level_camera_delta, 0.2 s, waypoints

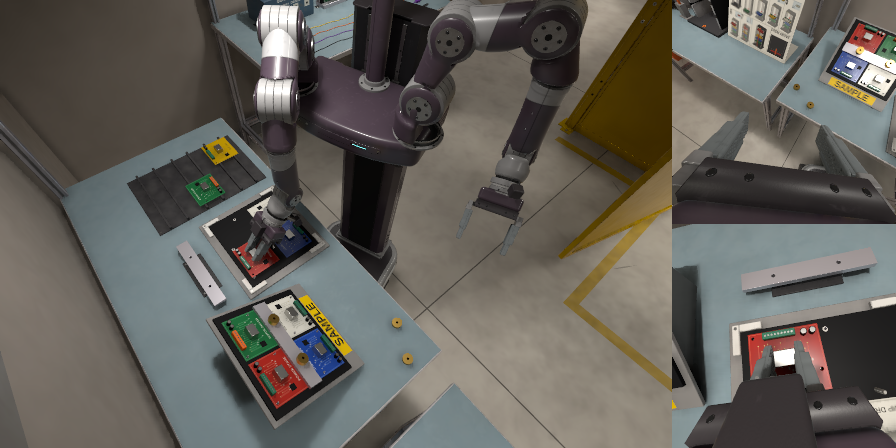R -229 936 535, -50 77 -39, -63 -1 78, 29. L 358 734 454, -31 68 -66, -89 4 46, 94. Base. Camera 1835, 1 83 56, 100 -1 0

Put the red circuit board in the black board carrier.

R501508499500500500491 L500500500500500500500 B500500500
